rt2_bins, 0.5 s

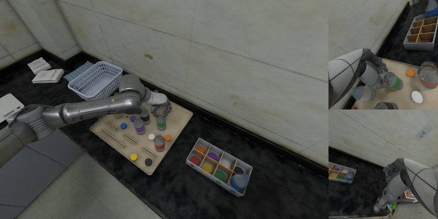R 631 -151 1206, 0 0 -100, 100 0 0, 104, tips 9 -10 133, 25 112 135, 7 113 135, -11 113 131. L 666 425 884, 0 0 -100, -95 30 0, 23, tips 15 -28 134, 26 -64 136, 7 -69 135, -11 -44 71. Base. Camera 451 71 1470, 33 50 -80, 81 -58 -3

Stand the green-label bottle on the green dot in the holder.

0 128 128 128 128 128 128 0 128 128 128 128 128 128 128 128 128 128 128 128 129 125 140 128 128 128 245 129 116 125 127 132 126 127 134 126 128 128 123 128 128 128
